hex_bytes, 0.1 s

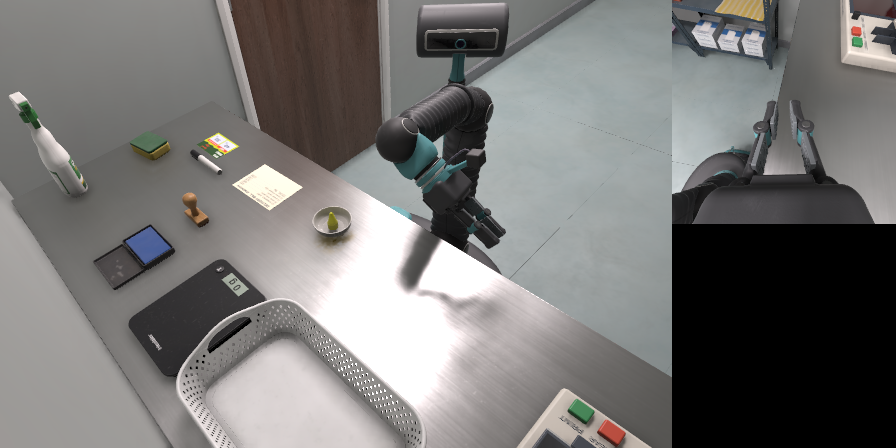R 210 619 577, 65 55 -53, -58 -9 -81, 15. Camera 730, -7 70 71, 99 10 0

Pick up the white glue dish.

77984373C74B7B987ED7C
